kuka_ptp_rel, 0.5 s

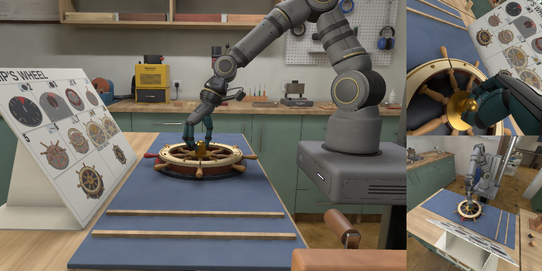R joints 55 23 52 119 -2 22 -37, 466 4 67, -12 -7 -99, 86 49 -14, 22, tips 12 22 104, 18 57 105, 3 57 105. Torso joints 578. Base. Camera 450 808 268, 1 -98 -21, -100 -2 1

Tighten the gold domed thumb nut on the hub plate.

PTP_REL {A1 -30.44, A2 -8.05, A3 -27.97, A4 3.17, A5 -13.99, A6 -4.37, A7 43.69}
GRIP(7.1)
